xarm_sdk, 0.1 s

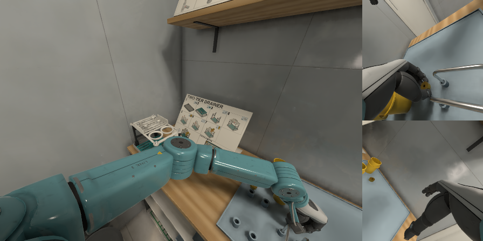R 522 -375 232, 33 -11 -94, 95 2 33, 96, tips 15 -12 123, 24 105 124, 6 106 125. L 535 -160 26, 0 0 -100, -46 89 0, 17, tips 16 -30 124, 24 -63 125, 6 -62 125. Base. Head 34 29. Camera 186 50 508, 73 48 -49, 55 -83 0
right.set_servo_cartesian([522.2, -375.0, 232.0, 160.9, 6.2, 89.2])
right.set_gripper_position(850)
right.move_thumb(15.1, -12.0, 123.1)
right.move_index(24.0, 105.4, 124.4)
right.move_middle(6.2, 106.3, 125.3)
left.set_servo_cartesian([534.5, -160.3, 26.1, 179.9, 0.2, -152.6])
left.set_gripper_position(151)
left.move_thumb(15.7, -30.5, 124.3)
left.move_index(23.7, -62.8, 125.5)
left.move_middle(6.3, -62.4, 125.1)
base.move(0.0, 0.0, 0.0)
head.move(33.7, 29.3)

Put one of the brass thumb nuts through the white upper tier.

right.move_thumb(15.0, -12.0, 123.1)
right.move_index(23.2, 105.7, 124.2)
left.set_servo_cartesian([536.2, -146.9, 53.0, 179.9, 0.2, -152.6])
left.set_gripper_position(21)
left.move_thumb(16.2, -44.0, 120.2)
left.move_index(22.6, -55.9, 123.6)
left.move_middle(6.2, -56.5, 123.1)
